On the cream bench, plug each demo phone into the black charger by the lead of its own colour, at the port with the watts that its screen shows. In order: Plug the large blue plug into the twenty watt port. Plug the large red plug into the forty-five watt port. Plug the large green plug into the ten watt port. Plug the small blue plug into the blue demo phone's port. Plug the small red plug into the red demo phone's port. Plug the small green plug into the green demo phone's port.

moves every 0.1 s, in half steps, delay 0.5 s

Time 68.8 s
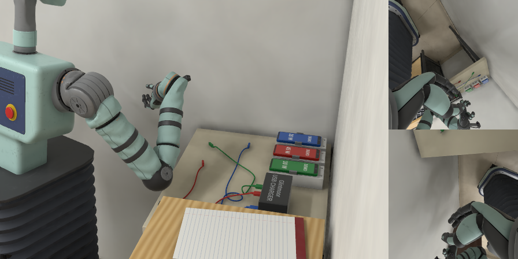C525 R470682712446498584491600497022t513522604i518557605m503557606e487704622 L422689733595469489474408530022t513478604i517444606m504443605e325722710

R564472502483490469500
R564482504483490469500
R564492502483488471500
R564508502483488471500
R562524503483490469500
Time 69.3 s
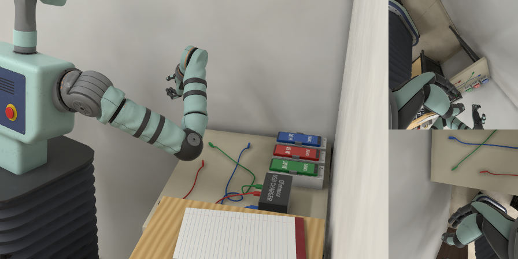C525 R488675713440527575521596482022t513522604i518557605m503557606e505680625 L422689733595469489474408530022t513478604i517444606m504443605e325722710

R562536503483490469500
R562544505483488469500
R562548505483488469500e499492525
R560548505483488469500e497496525
R559550506483488467500e499486525
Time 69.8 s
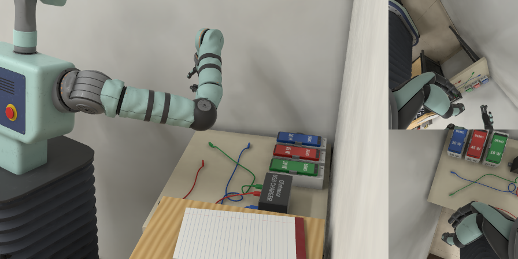C525 R507675714443555562549582472022t513522604i518557605m503557606e510661627 L422689733595469489474408530022t513478604i517444606m504443605e325722710

R559550506483488467500e499482525
R559550506483488469500e498486527
R559550506485488468500e496492529
R557552506485488468500e495494534
R555552507483488469500e492498539
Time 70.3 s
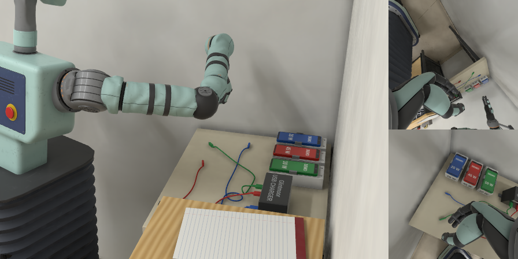C525 R527690715458580543576557468022t513522604i518557605m503557606e510656632 L422689733595469489474408530022t513478604i517444606m504443605e325722710

R546554506483488469500e492506539
R535558509485488468500e490508539
R521556510485488470500e488510537
R508546508489490476500e488512531
R499536506492492483500e491512524
